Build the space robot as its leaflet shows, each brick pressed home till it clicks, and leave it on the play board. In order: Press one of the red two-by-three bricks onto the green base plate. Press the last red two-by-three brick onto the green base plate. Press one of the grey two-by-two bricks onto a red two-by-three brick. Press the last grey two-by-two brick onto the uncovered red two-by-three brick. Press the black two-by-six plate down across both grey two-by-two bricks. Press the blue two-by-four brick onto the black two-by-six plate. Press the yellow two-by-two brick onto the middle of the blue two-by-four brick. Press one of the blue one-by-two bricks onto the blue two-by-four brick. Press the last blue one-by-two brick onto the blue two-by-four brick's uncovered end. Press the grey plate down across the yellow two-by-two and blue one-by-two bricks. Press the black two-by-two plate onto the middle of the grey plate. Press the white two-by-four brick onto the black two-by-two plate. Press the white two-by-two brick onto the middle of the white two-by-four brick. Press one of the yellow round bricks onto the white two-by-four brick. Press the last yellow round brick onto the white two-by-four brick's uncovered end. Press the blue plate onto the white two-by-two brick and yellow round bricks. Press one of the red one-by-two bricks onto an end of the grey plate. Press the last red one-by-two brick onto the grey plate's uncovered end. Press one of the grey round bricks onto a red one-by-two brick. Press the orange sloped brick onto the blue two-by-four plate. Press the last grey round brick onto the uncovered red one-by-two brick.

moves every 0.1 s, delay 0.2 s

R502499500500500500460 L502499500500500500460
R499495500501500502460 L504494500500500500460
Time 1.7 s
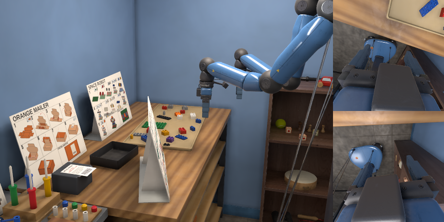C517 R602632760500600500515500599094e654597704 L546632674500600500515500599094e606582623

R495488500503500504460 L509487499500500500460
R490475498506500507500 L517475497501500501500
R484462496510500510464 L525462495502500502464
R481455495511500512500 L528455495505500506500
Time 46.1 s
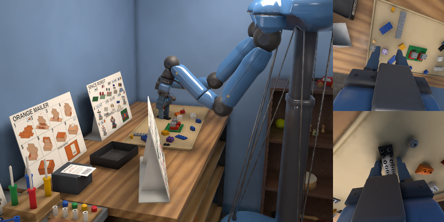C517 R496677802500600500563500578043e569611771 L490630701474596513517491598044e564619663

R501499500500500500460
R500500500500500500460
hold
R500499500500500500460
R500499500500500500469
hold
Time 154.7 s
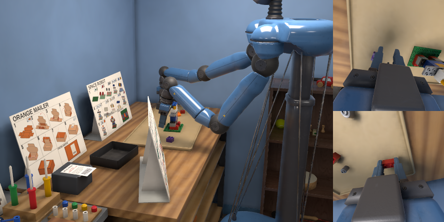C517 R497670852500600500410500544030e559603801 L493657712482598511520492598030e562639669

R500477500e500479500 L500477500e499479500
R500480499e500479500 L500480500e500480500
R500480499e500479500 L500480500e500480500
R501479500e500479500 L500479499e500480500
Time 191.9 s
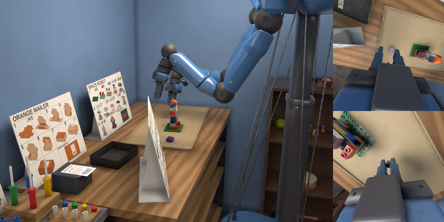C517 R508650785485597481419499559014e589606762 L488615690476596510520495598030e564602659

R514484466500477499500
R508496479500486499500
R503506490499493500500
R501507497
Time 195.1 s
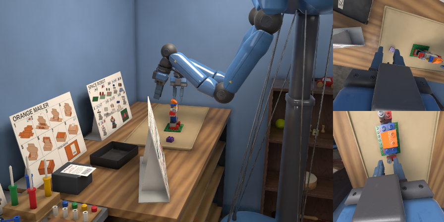C517 R518638768490598482402493517027e597609756 L487616690476597510520495598030e564602659

R531491518514502503540
R519495511509501501540
R509498505505501500538
R502500502
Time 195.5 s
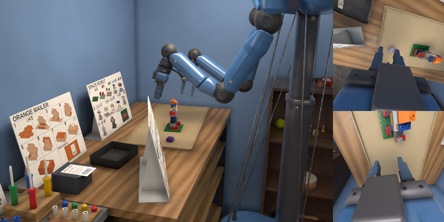C517 R530633775482598501403482517056e608612753 L488615690476596510520495598030e564602659

R499501501500500499500
R500500500
hold
hold
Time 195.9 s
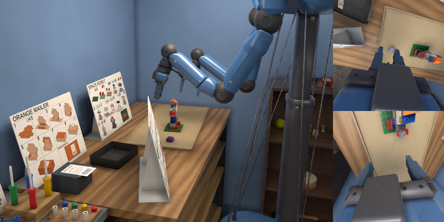C517 R532633777483598506403482517094e610612752 L487615690476596510520495598030e564602659

hold
hold
hold
hold
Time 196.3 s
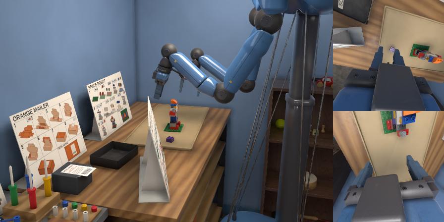C517 R533632777483598506403482517094e610612752 L488615690476596510520495598030e564602659

hold
hold
hold
hold
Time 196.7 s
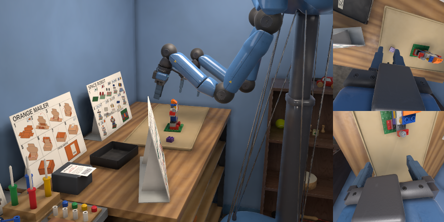C517 R533632777483598506403482517094e610612752 L488615690476596510520495598030e564602659

hold
hold
hold
hold
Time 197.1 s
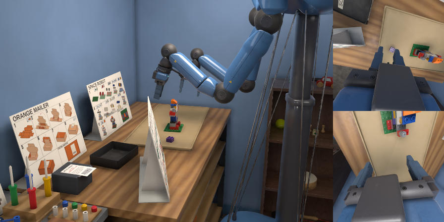C517 R533632777483598506403482517094e610612752 L488615690476596510520495598030e564602659

done
